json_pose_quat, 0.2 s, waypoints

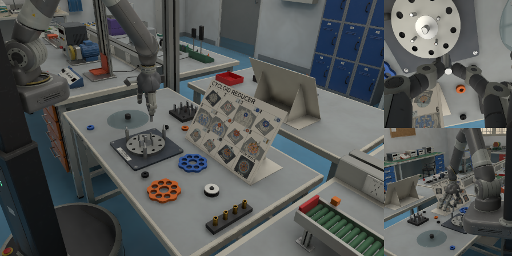R 365 -326 164, 4 3 -100, 60 80 5, 8, tips 0 -17 175, 30 100 175, 0 15 177, -30 100 175. Base. Camera -510 -1119 722, 73 48 -48, 56 -83 2
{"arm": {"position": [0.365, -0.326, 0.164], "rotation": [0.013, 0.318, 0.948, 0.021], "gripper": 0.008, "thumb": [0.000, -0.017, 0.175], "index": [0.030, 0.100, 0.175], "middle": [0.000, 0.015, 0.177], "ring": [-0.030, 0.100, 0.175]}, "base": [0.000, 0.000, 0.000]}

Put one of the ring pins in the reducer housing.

{"arm": {"position": [0.262, -0.329, 0.163], "rotation": [0.012, 0.497, 0.867, 0.018], "gripper": 0.000, "thumb": [0.000, -0.007, 0.172], "index": [0.030, 0.099, 0.175], "middle": [0.000, 0.000, 0.171], "ring": [-0.030, 0.099, 0.175]}, "base": [0.000, 0.000, 0.001]}
